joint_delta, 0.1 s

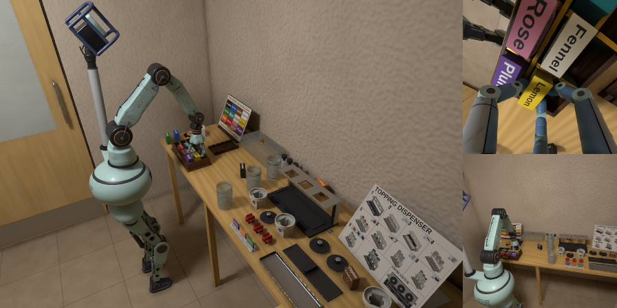R joints -3 35 115 -8 31 9, 416 6 65, -10 -7 -99, 100 0 -10, 29, tips 0 -30 147, 14 12 143, -15 12 144. Torso joints 318. Base. Camera -160 -1641 1130, 38 76 -53, 88 -47 -5

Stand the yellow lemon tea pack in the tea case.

R500500497500504500505t500497500i503501500m497502500 B500500500
